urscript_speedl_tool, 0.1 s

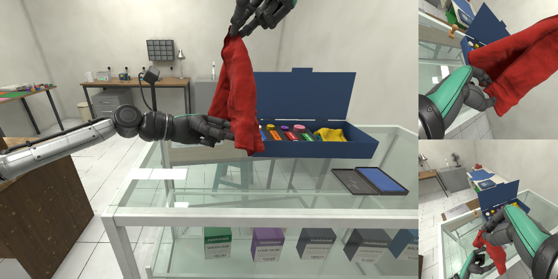R 59 -20 423, -43 79 43, 71 0 70, 0, tips 14 34 125, 24 47 125, 6 47 124, -10 43 56, -22 42 51. L 51 188 387, 92 17 -35, -31 -22 -92, 33, tips 15 -23 124, 24 -70 126, 7 -71 125, -10 -40 66, -22 -39 60. Base. Head 0 23. Camera 366, 0 46 89, 100 0 0

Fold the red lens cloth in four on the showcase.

speedl(in_tool([0.000, 0.000, 0.000, 0.00, 0.00, 0.00]), a=5) # right
rq_move(255) # right
set_thumb([0.000, 0.000, 0.000]) # right
set_index([0.000, 0.000, 0.000]) # right
set_middle([0.000, 0.000, 0.000]) # right
set_ring([0.000, 0.000, 0.000]) # right
set_little([0.000, 0.000, 0.000]) # right
speedl(in_tool([0.000, 0.000, 0.000, 0.00, 0.00, 0.00]), a=5) # left
rq_move(193) # left
set_thumb([0.000, 0.000, 0.000]) # left
set_index([0.000, 0.008, -0.010]) # left
set_middle([0.000, 0.000, 0.000]) # left
set_ring([0.000, 0.000, 0.000]) # left
set_little([0.000, 0.000, 0.000]) # left
set_base([0.000, 0.000, 0.00])
set_head([0.00, 0.00])
